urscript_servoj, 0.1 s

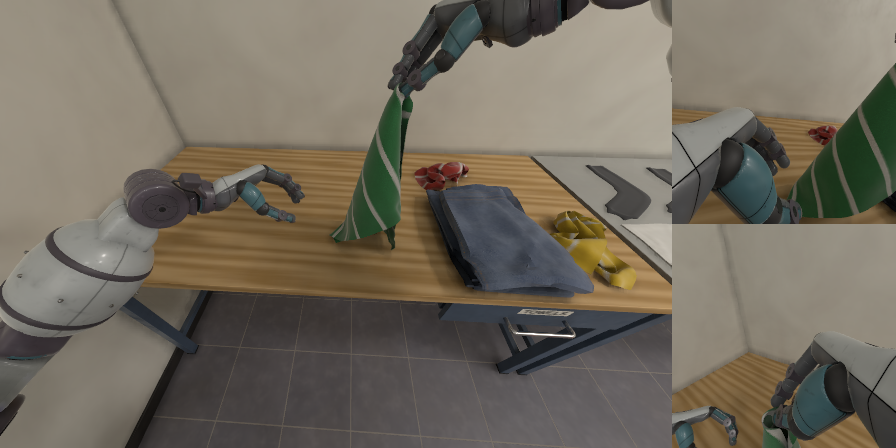R joints 130 59 -76 115 103 -47 47, 680 -68 1226, -11 64 -76, 91 36 18, 0, tips 21 47 153, 32 63 155, 5 58 153. L joints 46 50 -10 130 68 -53 51, 633 147 982, 6 -77 -63, -98 7 -17, 46, tips 21 -25 154, 30 -91 154, 6 -91 155. Torso joints 375. Base. Head 5 45. Camera 236 7 1327, 70 6 -71, 9 -100 0
servoj([2.2668, 1.0340, -1.3342, 2.0020, 1.7951, -0.8168, 0.8142]) # right
rq_move(255) # right
set_thumb([0.021, 0.047, 0.153]) # right
set_index([0.032, 0.063, 0.155]) # right
set_middle([0.005, 0.058, 0.153]) # right
servoj([0.8031, 0.8761, -0.1696, 2.2703, 1.1854, -0.9319, 0.8852]) # left
rq_move(157) # left
set_thumb([0.021, -0.025, 0.154]) # left
set_index([0.030, -0.091, 0.154]) # left
set_middle([0.006, -0.091, 0.155]) # left
set_torso([0.375])
set_base([0.000, 0.000, 0.0000])
set_head([0.0875, 0.7854])

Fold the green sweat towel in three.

rq_move(254) # right
set_thumb([0.025, 0.078, 0.140]) # right
set_index([0.029, 0.044, 0.145]) # right
set_middle([0.007, 0.051, 0.149]) # right
set_thumb([0.021, -0.024, 0.153]) # left
set_middle([0.006, -0.090, 0.155]) # left
